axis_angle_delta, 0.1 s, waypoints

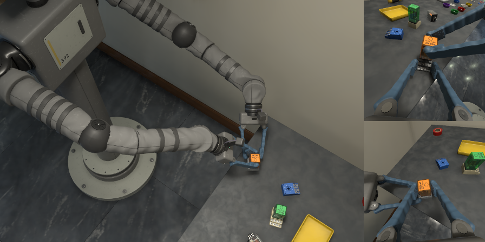R 794 71 75, 67 39 -63, 51 -86 1, 33. L 782 108 22, 44 -69 -57, -85 -53 0, 39. Camera 891 -478 1323, -28 38 -88, 84 54 -3

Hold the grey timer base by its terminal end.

right position: -0.2 -0.2 -2.2; rotation: -0.07 0.89 0.45 0.2; gripper: 0.0
left position: 0.0 0.0 -0.3; rotation: -0.18 -0.24 -0.95 0.6; gripper: 3.0
